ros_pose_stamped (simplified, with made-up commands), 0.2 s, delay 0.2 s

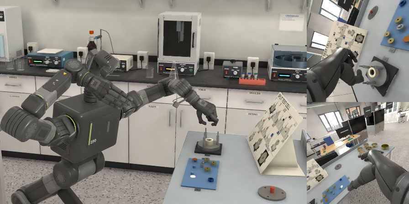R 368 -138 373, 52 63 -58, 82 -56 13, 96, tips 15 -12 123, 21 106 124, 4 106 125, -13 107 122, -28 104 102. L 457 388 129, 13 35 -93, -99 7 -11, 15, tips 17 -26 106, 17 -68 108, 6 -43 74, -10 -40 66, -22 -40 59. Base. Camera 1323 -1306 819, -55 78 -29, 81 58 1
right_pose: {position: {x: 0.3678, y: -0.1381, z: 0.3731}, orientation: {x: -0.771, y: -0.441, z: -0.429, w: 0.163}}
right_gripper: {position: 0.0960}
right_thumb: {thumb_x: 0.0149, thumb_y: -0.0120, thumb_z: 0.1231}
right_index: {index_x: 0.0211, index_y: 0.1056, index_z: 0.1242}
right_middle: {middle_x: 0.0039, middle_y: 0.1063, middle_z: 0.1253}
right_ring: {ring_x: -0.0125, ring_y: 0.1067, ring_z: 0.1216}
right_little: {little_x: -0.0282, little_y: 0.1043, little_z: 0.1022}
left_pose: {position: {x: 0.4570, y: 0.3882, z: 0.1292}, orientation: {x: -0.678, y: 0.710, z: 0.082, w: 0.171}}
left_gripper: {position: 0.0152}
left_thumb: {thumb_x: 0.0172, thumb_y: -0.0256, thumb_z: 0.1063}
left_index: {index_x: 0.0171, index_y: -0.0681, index_z: 0.1076}
left_middle: {middle_x: 0.0063, middle_y: -0.0435, middle_z: 0.0741}
left_ring: {ring_x: -0.0101, ring_y: -0.0403, ring_z: 0.0660}
left_little: {little_x: -0.0217, little_y: -0.0396, little_z: 0.0590}
base: {forward: 0.0000, left: 0.0000, turn_left: 0.000}

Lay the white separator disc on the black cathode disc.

right_pose: {position: {x: 0.3686, y: -0.1388, z: 0.3726}, orientation: {x: -0.771, y: -0.441, z: -0.429, w: 0.163}}
left_pose: {position: {x: 0.4856, y: 0.2933, z: 0.1177}, orientation: {x: -0.700, y: 0.703, z: 0.057, w: 0.117}}
left_gripper: {position: 0.0165}
left_thumb: {thumb_x: 0.0167, thumb_y: -0.0246, thumb_z: 0.1059}
left_index: {index_x: 0.0171, index_y: -0.0691, index_z: 0.1072}
left_middle: {middle_x: 0.0063, middle_y: -0.0437, middle_z: 0.0736}
left_ring: {ring_x: -0.0101, ring_y: -0.0403, ring_z: 0.0661}
left_little: {little_x: -0.0207, little_y: -0.0387, little_z: 0.0599}
